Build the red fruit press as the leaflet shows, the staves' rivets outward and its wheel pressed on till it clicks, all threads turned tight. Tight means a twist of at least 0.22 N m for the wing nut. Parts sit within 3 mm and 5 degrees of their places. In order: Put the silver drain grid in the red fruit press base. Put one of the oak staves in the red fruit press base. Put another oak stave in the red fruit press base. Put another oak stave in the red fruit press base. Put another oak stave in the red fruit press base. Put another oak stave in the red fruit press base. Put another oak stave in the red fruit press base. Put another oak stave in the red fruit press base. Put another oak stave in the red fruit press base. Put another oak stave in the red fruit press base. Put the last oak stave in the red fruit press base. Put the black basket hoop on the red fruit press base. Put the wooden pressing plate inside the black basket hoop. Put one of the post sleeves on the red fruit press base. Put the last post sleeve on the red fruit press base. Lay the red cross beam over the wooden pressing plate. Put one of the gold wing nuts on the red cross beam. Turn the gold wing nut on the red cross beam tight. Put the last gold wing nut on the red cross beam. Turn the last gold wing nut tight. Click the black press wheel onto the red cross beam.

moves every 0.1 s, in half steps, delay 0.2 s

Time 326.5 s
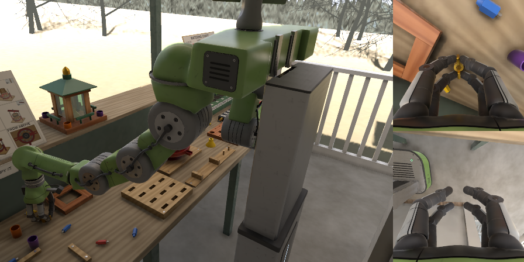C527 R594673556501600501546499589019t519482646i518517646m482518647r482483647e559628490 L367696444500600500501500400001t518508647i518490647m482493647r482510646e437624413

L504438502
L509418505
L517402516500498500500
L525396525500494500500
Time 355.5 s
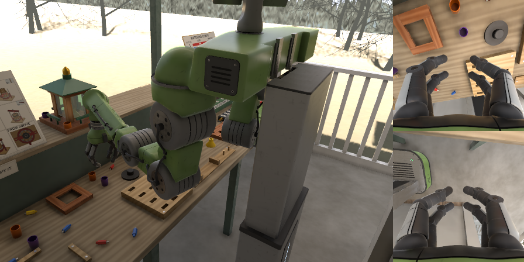C527 R596672559501600501546498589019t519482646i518517646m482518647r482483647e561626493 L414660488501600501576499565042t519529646i518471646m482471646r482529646e464609431

B500448501
B500451501
B500459501
B499470500
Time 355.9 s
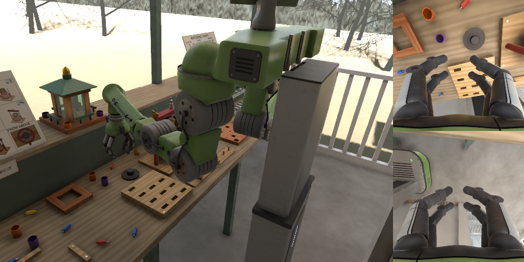C527 R609673578500600500546499589019t519482646i518517646m482518647r482483647e572626511 L427659506500600500576500565042t519529646i518471646m482471646r482529646e476609448

L498498492 B500483500
hold
hold
hold
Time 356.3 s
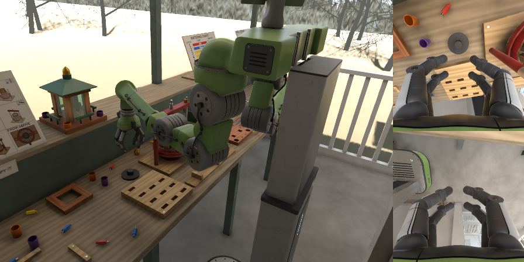C527 R616673589500600500546500589019t519482646i518517646m482518647r482483647e579626521 L434659517500600500576500565042t519529646i518471646m482471646r482529646e483609458

hold
hold
hold
hold
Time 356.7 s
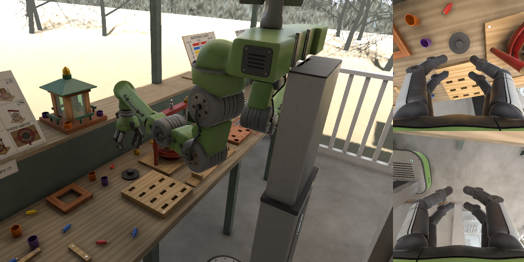C527 R615672588501600501546499589019t519482646i518517646m482518647r482483647e579626522 L433659516500600500576499565042t519529646i518471646m482471646r482529646e483609459

hold
hold
hold
L502514496500498500500
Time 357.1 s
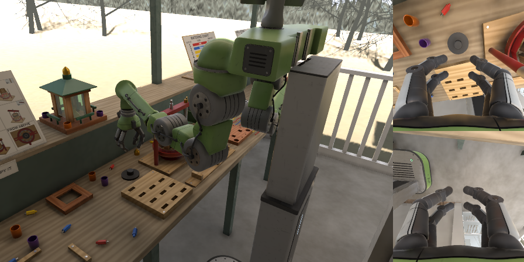C527 R616673589501600500546499589019t519482646i518517646m482518647r482483647e580626522 L434659517500600500576500565042t519529646i518471646m482471646r482529646e483609459

L504528497500496500500
L504542497
L502546496
L500550496
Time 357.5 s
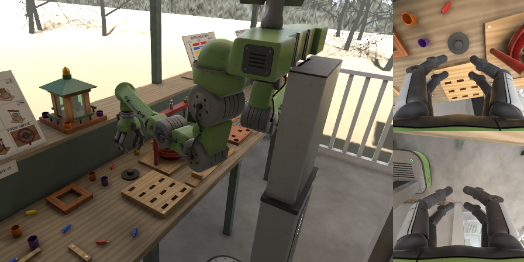C527 R615673589501600500546499589019t519482646i518517646m482518647r482483647e580626522 L434662517500600500575500566042t519529646i518471646m482471646r482529646e483611459

L500550496
L501550498
L501550498
L501548498
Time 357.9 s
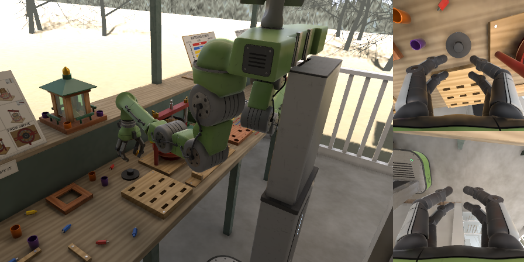C527 R615673589501600501546499589019t519482646i518517646m482518647r482483647e580626522 L434673516500600500575500566042t519529646i518471646m482471646r482529646e484616458

L502548496
L499542497
L499532497
L499516497
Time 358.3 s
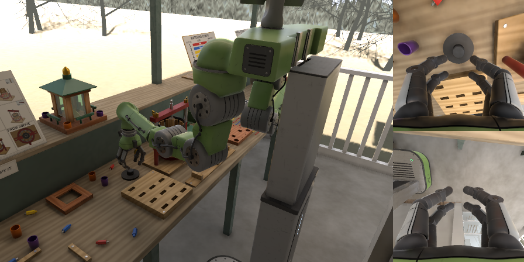C527 R615673589501600500546499589019t519482646i518517646m482518647r482483647e580626522 L434683517500600500575500566042t519529646i518471646m482471646r482529646e484620458

L502506496
hold
hold
L501510498
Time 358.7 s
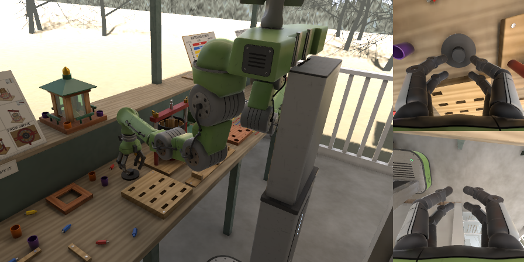C527 R615673589501600500546499589019t519482646i518517646m482518647r482483647e580626522 L434688516500600500575500566042t519529646i518471646m482471646r482529646e484622458

L499524497
L499530497
L498524499t500497500i500503500m500502500r500498500
L501512498t500495500i500505500m500504500r500495500
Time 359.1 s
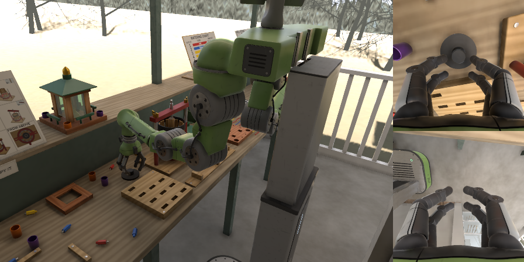C527 R615673589501600501546499589019t519482646i518517646m482518647r482483647e580626522 L434691516500600500575500566042t519529646i518471646m482471646r482529646e484623458

Lm500504500
Lt500495500i500505500m500504500r500495500
Lt500495500i500505500m500504500r500495500
Lt500495500i500505500m500504500r500495500
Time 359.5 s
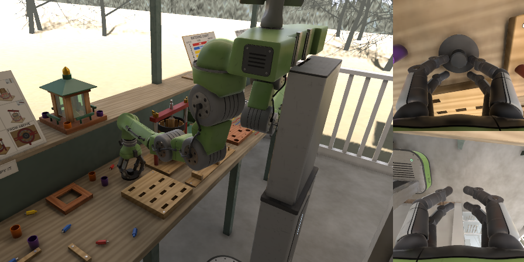C527 R615673589501600500546499589019t519482646i518517646m482518647r482483647e580626522 L434694516500600500575500566033t519524646i518475646m482474646r482526646e484624458

Lt500501500i500499500m500504500r500496500
Lm500504500r500496500
Li500500499m500504500r500496500
Lm500504501r500496501
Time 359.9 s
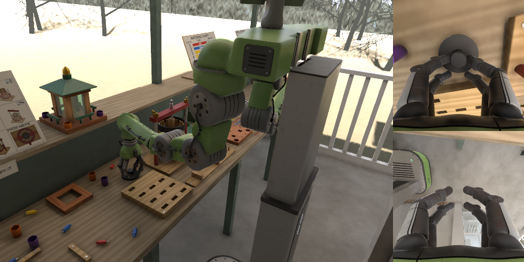C527 R615673589501600500546499589019t519482646i518517646m482518647r482483647e580626522 L434694516500600500575500566029t519522647i518477647m482479646r482520646e484624458

Lm500504500r500495500
Lm500505500r500495500
Lm500505500r500494500
Lm500505500r500495500
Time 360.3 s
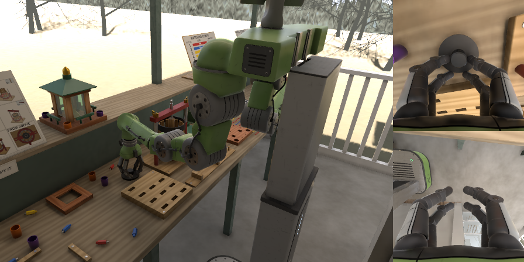C527 R615673589501600500546499589019t519482646i518517646m482518647r482483647e580626522 L434694516500600500575500566031t519523647i518476646m482484647r482515647e484624458

Li500499500m500505500r500494500
Lm500505500r500494500
Lm500505500r500495500
Lm500505500
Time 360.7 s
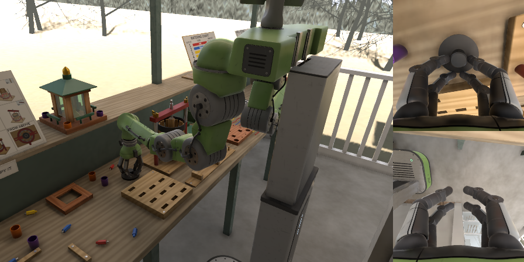C527 R615673589501600500546499589019t519482646i518517646m482518647r482483647e580626522 L434694516500600500575500566031t519523647i518476646m482489647r482509647e484624458

Lt500487496i500518495m500517492r500483491
Lt500497500i500502500m500504499r500498499
Lt500496499i500506499m500509496r500491496
Lt500483493i500524491m500526485r500474485
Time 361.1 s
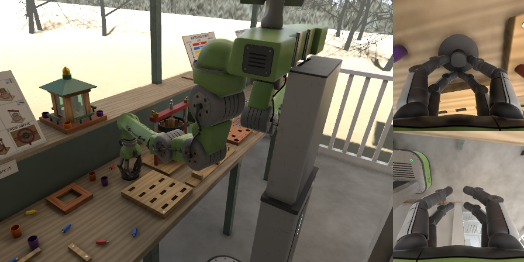C527 R615673589501600500546499589019t519482646i518517646m482518647r482483647e580626522 L434694516500600500575500566028t519522646i518478646m482494647r482505647e484624458

Lt500471486i500539479m500539471r500460470
Lt500468483i500543474m500543465r500457464
L501496498t500468483i500543474m500543465r500457464
L500482500
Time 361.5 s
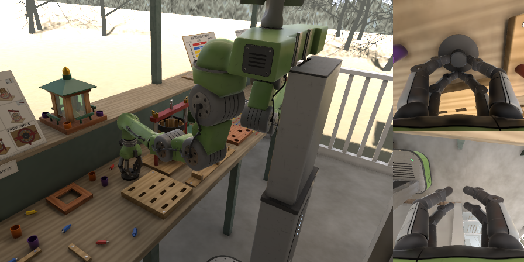C527 R615673589501600500546499589019t519482646i518517646m482518647r482483647e580626522 L434694516500600500575500566025t519520646i518479646m482495646r482504646e484624458

L500462500
L498432504499500502500
L497408510
L497392514
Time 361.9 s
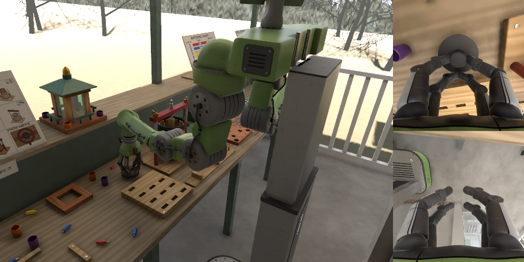C527 R615673589501600500546499589019t519482646i518517646m482518647r482483647e580626522 L433687517500600500575500566025t519519646i518479646m482495646r482504646e484622458

L497386519
L498384529
L499388540
L500396559
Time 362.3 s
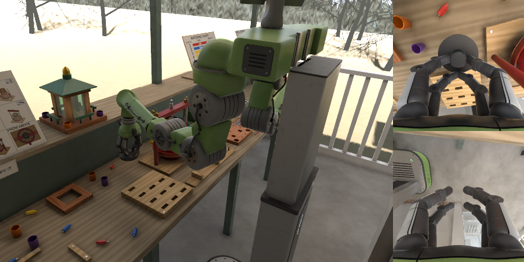C527 R615673589501600500546499589019t519482646i518517646m482518647r482483647e580626522 L433667521499600500575501566025t519519646i518479646m482495646r482504646e483614461

L503406572
L511412578
L522416577
L541416572
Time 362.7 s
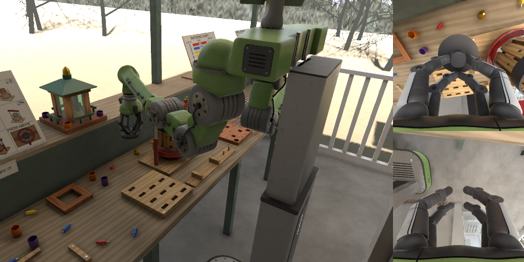C527 R615673589501600501546499589019t519482646i518517646m482518647r482483647e580626522 L433646534500600499575501566025t519519646i518479646m482495646r482504646e478599471

L555416563e517442545
L568418552e524452540
L575420546
L578420546
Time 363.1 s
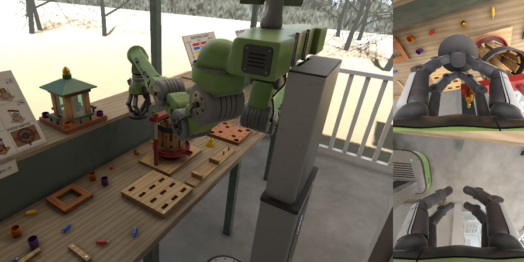C527 R615673589501600501546499589019t519482646i518517646m482518647r482483647e580626522 L442629549500600499575501566025t519519646i518479646m482495646r482504646e479584483

L579424544e533452536
L586434534
L593448520
L600468494
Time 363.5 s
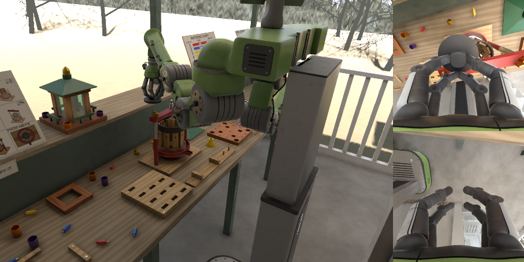C527 R615673589501600500546499589019t519482646i518517646m482518647r482483647e580626522 L461612560499600499575501566025t519519646i518479646m482495646r482504646e488572491

L603488473
L589504452501500498500
L566514444
L539518453
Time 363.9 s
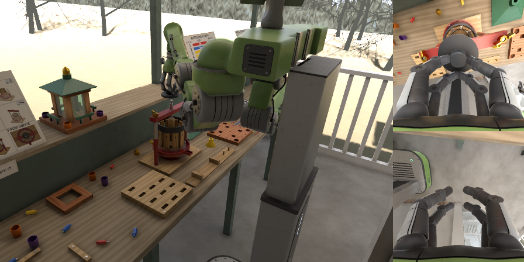C527 R616673589501600500546499589019t519482646i518517646m482518647r482483647e579626522 L479608558499600500575500566025t519519646i518479646m482495646r482504646e497571488

L520518470
L507512486
hold
hold
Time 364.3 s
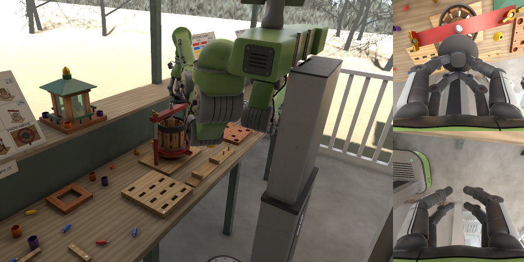C527 R615673588501600500546499589019t519482646i518517646m482518647r482483647e579626522 L487612550500600501575500567025t519519646i518479646m482495646r482504646e503576479

hold
hold
Lt499470484i501544473
hold
L494500503
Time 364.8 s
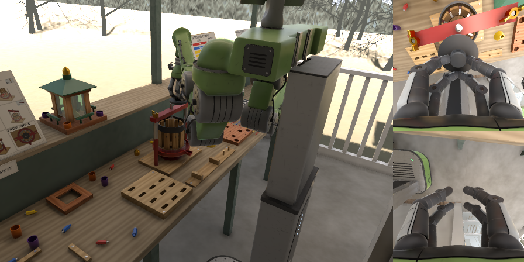C527 R615673589501600501546499589019t519482646i518517646m482518647r482483647e579626522 L487612550500600500575500566025t519519646i518479646m482495646r482504646e503576479

L485500515
L478500525497500501500e487498534
L472500531
L471502530
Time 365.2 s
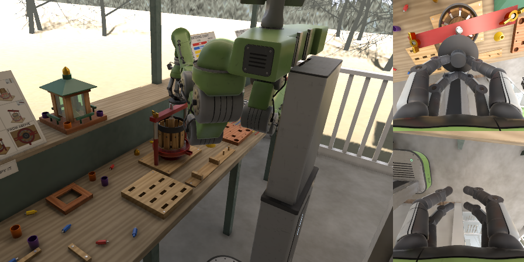C527 R615673588501600501546499589019t519482646i518517646m482518647r482483647e579626522 L486612552500600500575500566025t518519646i518479646m482495646r482504646e502576481

L472502528
L481506519
L490510506
L498512499
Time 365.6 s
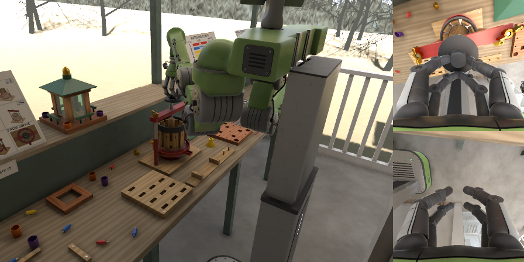C527 R615673589501600500546499589019t519482646i518517646m482518647r482483647e579626522 L480613559500600498575502566025t518519646i518479646m482495646r482504646e498575489

L500512496
L502508496
hold
hold
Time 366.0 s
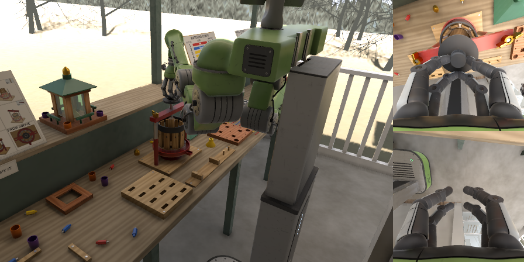C527 R615673589501600501546499589019t519482646i518517646m482518647r482483647e579626522 L478616560500600499575501566025t518519646i518479646m482495646r482504646e497578490

hold
L500498496
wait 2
L499506497
L501514498
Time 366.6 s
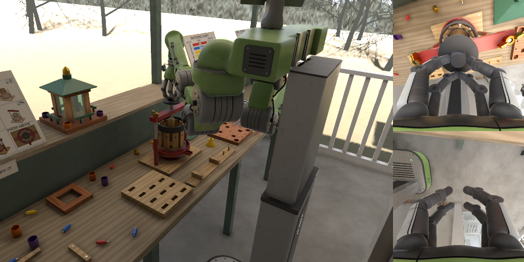C527 R615673589501600500546499589019t519482646i518517646m482518647r482483647e579626522 L478616560500600499575501566025t518519646i518479646m482495646r482504646e497578490

L502518496
L502518496
L500524496498500499500
L500530496
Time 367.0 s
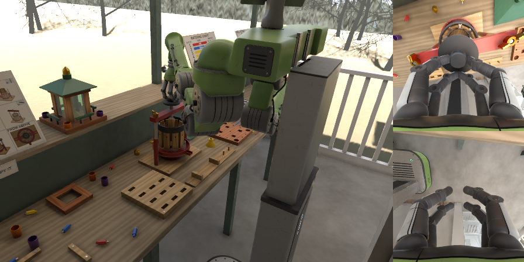C527 R616673588501600501546499589019t519482646i518517646m482518647r482483647e579626522 L478618560499600500575501567024t518519645i518479645m482495646r482504646e497580490

L500530496t501470484i500543475
hold
L499516497
L499504497
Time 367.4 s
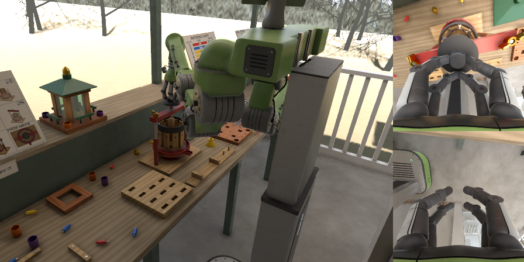C527 R616673588500600501546499589019t519482646i518517646m482518647r482483647e579626522 L478619560499600501575501567024t518519645i518478645m482495646r482504646e497581490

L499494497
L499486497
L500486496
L500486496
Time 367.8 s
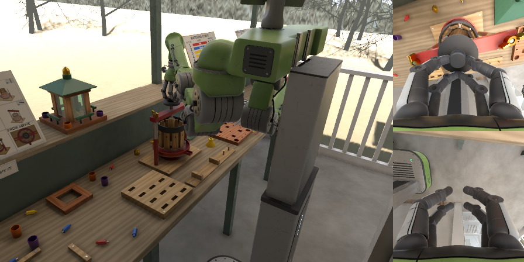C527 R615673589501600500546499589019t519482646i518517646m482518647r482483647e580626522 L478618560500600498575501566025t518519645i518478645m482495646r482504646e497579490

hold
hold
L500492496
L500496496t500476489i500535483m500535476r500465476
L500496496t500492497i500513496m500513494r500487494
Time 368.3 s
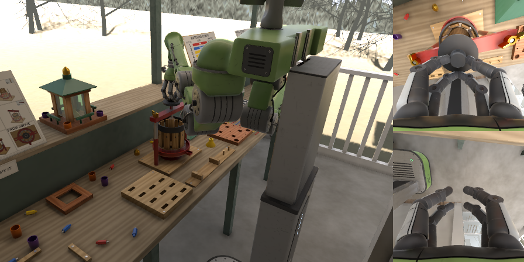C527 R615673589501600500546499589019t519482646i518517646m482518647r482483647e579626522 L478618560500600498575501566025t518519645i518478646m482495646r482504646e497578490

Lt500501500i500499500m500499500r500501500
Lt500501500i500499500
Lt500501499i500498499m500499499r500501499
L502500496t500501499i500498499m500499499r500501499
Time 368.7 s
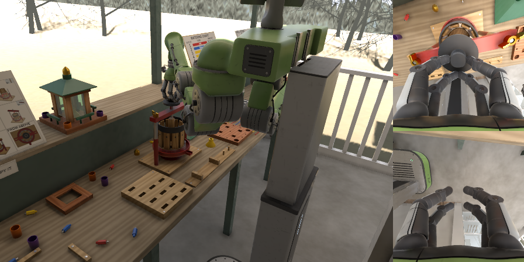C527 R616673589501600501546499589019t519482646i518517646m482518647r482483647e579626521 L478618560500600498575501566028t518521646i518477646m482494647r482505647e497579490

Lt500505500i500495500m500494500r500506500
Lt500511501i500490501m500484500r500516500
Lt500509501i500493501m500481500r500520500
Lt500504501i500497501
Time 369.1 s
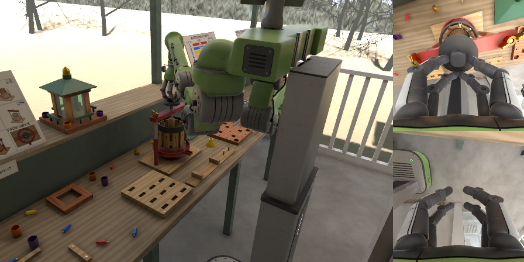C527 R615673589501600500546499589019t519482646i518517646m482518647r482483647e579626522 L478617560500600498575501567034t518524645i518474645m482491646r482508646e497579490

L500496496t500499500i500501500m500492500
L500482496t500497500i500503500
L499468497t500497500i500504500
L494458494500498500500i500503500
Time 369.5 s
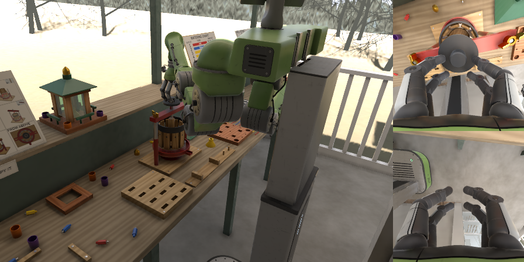C527 R615673589501600500546499589019t519482646i518517646m482518647r482483647e579626522 L478617560500600498575501567048t518532646i518468647m482473646r482527647e497579490

L486460488500496500500
L467474478500492500500
L444492468500488500500
L423504457500484500500
